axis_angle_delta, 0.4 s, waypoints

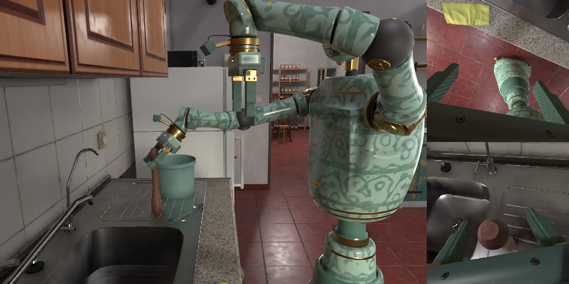R 731 -83 195, 69 16 -70, 23 -97 0, 80. L 492 292 409, 1 0 -100, 0 -100 0, 110. Camera 665 983 475, -15 -97 -20, -99 15 -2

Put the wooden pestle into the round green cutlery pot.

right position: 0.1 0.0 0.0; rotation: -0.22 -0.95 -0.20 0.1; gripper: 3.4
left position: 0.0 0.0 0.0
